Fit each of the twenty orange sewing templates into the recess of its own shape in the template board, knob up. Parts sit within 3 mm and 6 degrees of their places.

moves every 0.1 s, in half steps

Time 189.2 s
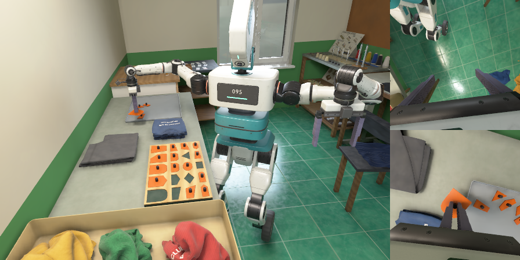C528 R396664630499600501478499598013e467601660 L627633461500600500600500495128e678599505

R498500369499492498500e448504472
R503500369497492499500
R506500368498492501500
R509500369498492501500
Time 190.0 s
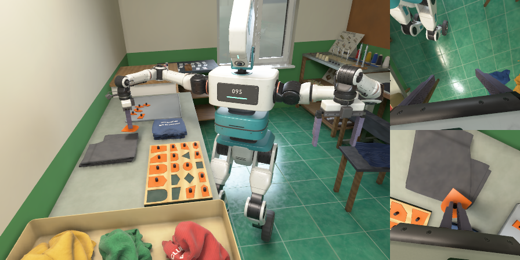C528 R400664573500600500466500594013e440604639 L627633461500600500600500495128e678598505

R527502373500492500500
R531502373500492500500
R533500372498492501500
R537498375498492501500
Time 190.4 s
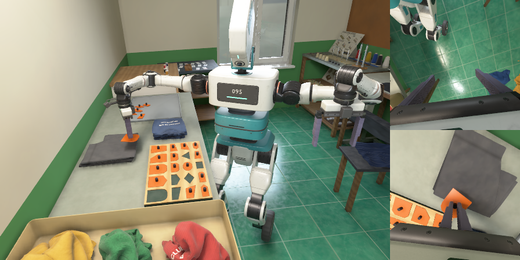C528 R407664545500600501460499592013e428607619 L627633461500600500600500495128e678599505

R541500375498492501500
R544500376498490501500
R547500379500490500500
R550500380500492500500
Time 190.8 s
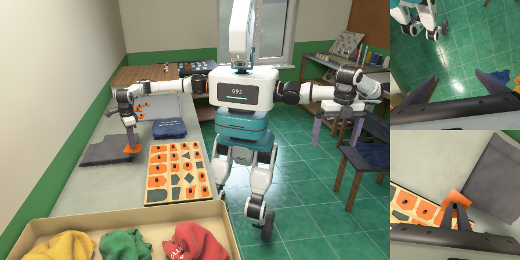C528 R417664519500600501454499589013e423612594 L627633461500600500600500495128e678599505

R554500380498492501500e505506388
R557500380498492501500e515498386
R558498382498492501500
R561500385497492499500
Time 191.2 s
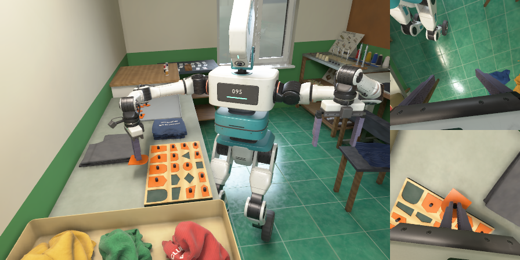C528 R430664493500600501449499586013e426612568 L627633461500600500600500495128e678599505

R564502386497492499500
R566508389498490501500
R568518393498490501500
R562530405496492502500
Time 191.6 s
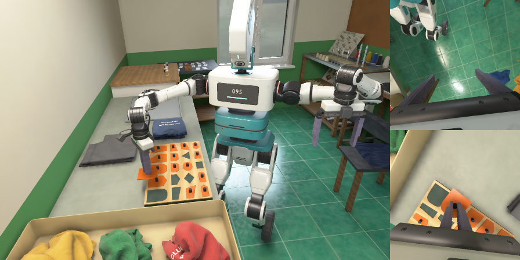C528 R444667469501600501443499582013e438612545 L627633461500600500600500495128e678599505

R551540419496494502500
R540544440498496501500
R528544457
R515536477
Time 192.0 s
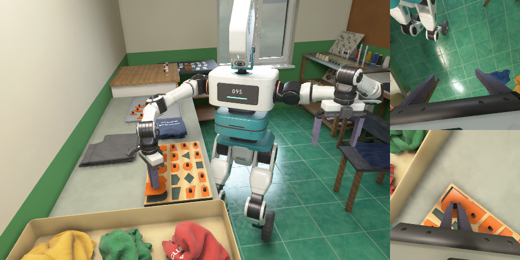C528 R452676457500600501441499581013e450614532 L627633461500600500600500495128e678599505

R505526491
R499514498
R500506500500498500500
hold
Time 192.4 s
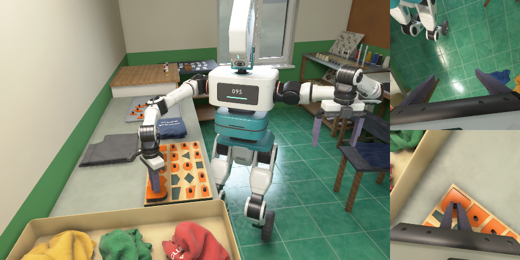C528 R453679457500600500441499581013e451616531 L627633461500600500600500495128e678599505

hold
hold
R500508500
R500518500
R500524500
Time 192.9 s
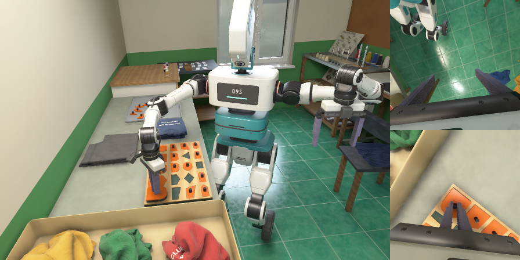C528 R453681457500600500441499581013e451617531 L627633461500600500600500495128e678599505

R500522500
R500516500
R500510500
hold
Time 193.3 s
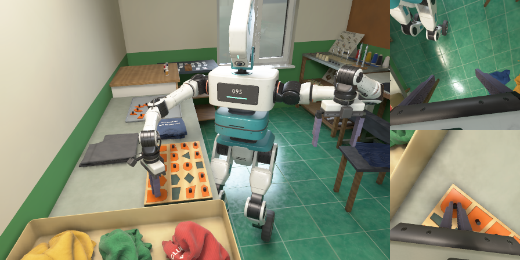C528 R453684457500600500441500581013e451618531 L627633461500600500600500495128e678599505

hold
R500504500500500500514
hold
hold
hold
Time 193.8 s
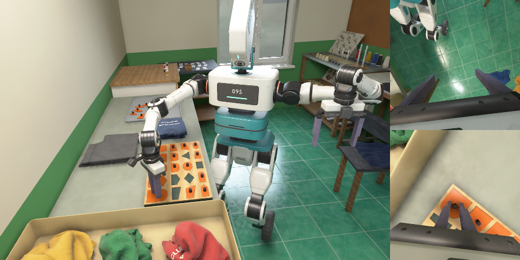C528 R453685457500600500441500581027e451619531 L627633461500600500600500495128e678599505

hold
hold
R501492502
R499480503
R495464512500502500500
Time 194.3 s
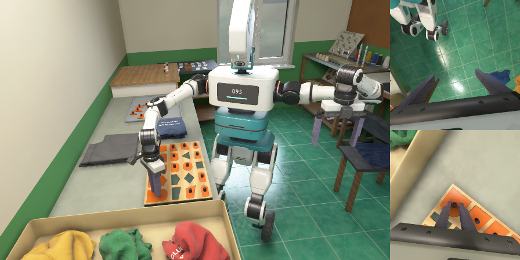C528 R452682457500600500441500581027e451618532 L627633461500600500600500495128e678599505

R487448529
R476438554500504500500
R465440582500506500500
R456452602502506499500
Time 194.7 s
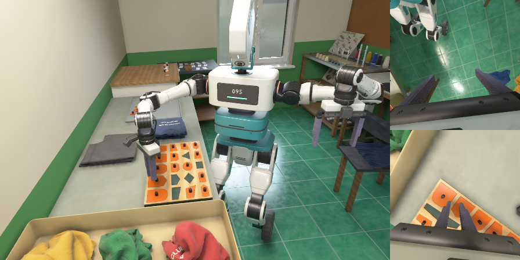C528 R447669471499600499444500583027e440614542 L627633461500600500600500495128e678599505

R456470613502506499500
R455486618501506497500
R455496620501506497500
R455500620504508498500
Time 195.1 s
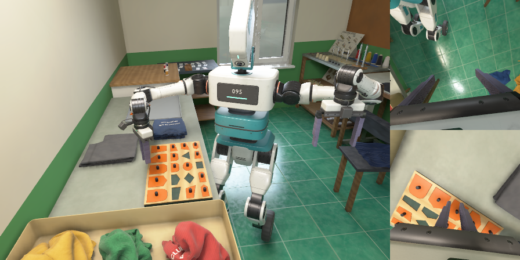C528 R437666496499600499448501585027e427614566 L627633461500600500600500495128e678599505

R456500620504508498500
R457502621502506499500
R458502623502506499500
R460502622502508499500
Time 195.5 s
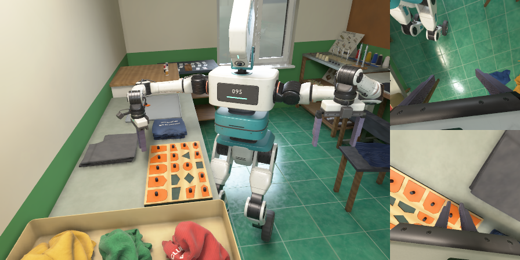C528 R428666522499600499452501588027e423613593 L627633461500600500600500495128e678599505

R462500621504508498500
R462500621502506499500
R462500621502506499500
R464500622502508499500e544476608
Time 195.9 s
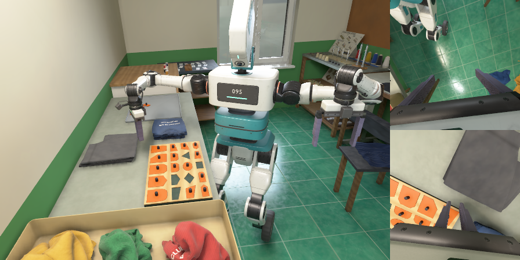C528 R419666549500600500457500590027e429607620 L627633461500600500600500495128e678599505

R465500620502508499500
R468500621502506499500
R467500623502506499500
R469500622502508499500
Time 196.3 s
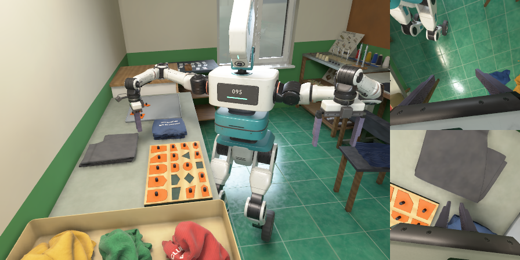C528 R412666575500600500462500592027e442602641 L627633461500600500600500495128e678599505

R469500622500508500500e571486567
R471500621500506500500e569498559
R471500621501506502500
R472500623503508501500
